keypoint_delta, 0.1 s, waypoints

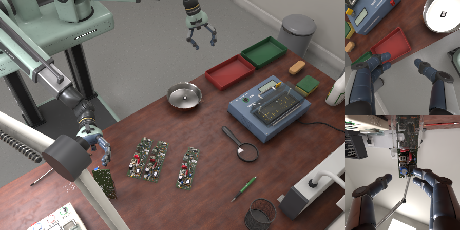R -244 922 529, 30 -7 -95, 95 5 30, 44, tips 0 -31 145, 12 30 147, -12 30 146. L 145 891 1087, 35 91 -21, -94 34 -7, 50, tips 0 34 146, 12 -33 147, -12 -33 147. Camera 1071, 1 79 62, 100 -1 0

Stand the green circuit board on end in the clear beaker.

R481448559496500498505500501t500500500i500500500m500500500 L501500500496501500504498501t500500500i500500500m500500500
